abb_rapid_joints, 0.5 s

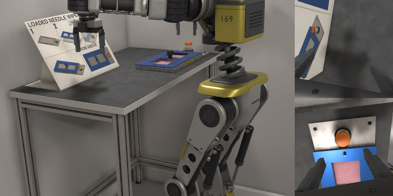R joints 101 66 -107 81 -85 84 -93, 472 -433 116, 0 0 -100, -95 -31 0, 75. L joints 98 40 -98 89 96 -87 -31, 493 198 142, 0 0 -100, -98 -19 0, 110. Torso joints 430. Base. Camera -816 1357 485, 63 -72 -31, -76 -65 -4
T_ROB_R: MoveAbsJ [100.6,65.7,-106.8,81.3,-84.8,83.5,-93.3], vmax, fine, tool0;
T_ROB_R: g_MoveTo 75.3;
T_ROB_L: MoveAbsJ [97.5,40.4,-97.9,89.3,95.9,-87.2,-30.7], vmax, fine, tool0;
T_ROB_L: g_MoveTo 109.7;
Set_torso [430.4];
Set_base [0.0,0.0,0.0];

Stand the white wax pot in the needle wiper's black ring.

T_ROB_R: MoveAbsJ [106.8,63.5,-107.1,93.5,-82.9,87.5,-79.2], vmax, fine, tool0;
T_ROB_R: g_MoveTo 110.0;
T_ROB_L: MoveAbsJ [97.7,40.4,-97.8,89.3,96.0,-87.4,-30.6], vmax, fine, tool0;
Set_torso [428.4];
